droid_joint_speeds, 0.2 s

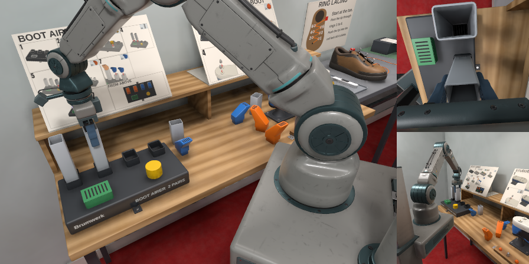R joints -8 42 -1 84 3 54 -53, 657 95 181, 0 1 -100, 85 -53 -1, 47. Torso joints 577. Base. Camera 80 495 603, 41 -72 -56, -88 -46 -5

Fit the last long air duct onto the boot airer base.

[0.00, 0.04, 0.00, 0.01, 0.00, -0.05, 0.00, 0.69, 0.000, 0.000, 0.000, 0.00]
